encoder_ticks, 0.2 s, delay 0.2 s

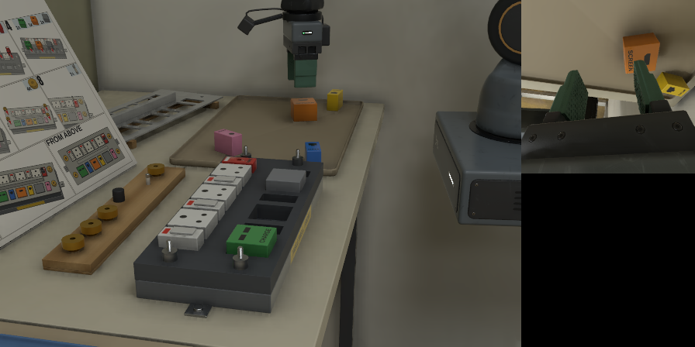R joints 26 19 118 1 44 -41, 414 -170 95, 0 1 -100, 24 -97 -1, 56. Torso joints 475. Base. Camera 345 1098 381, 11 -93 -35, -99 -11 -1
2344,2265,3386,2060,2544,1584,56,475,0,0,2048

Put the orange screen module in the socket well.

2407,2336,3343,2054,2512,1549,56,475,0,0,2048
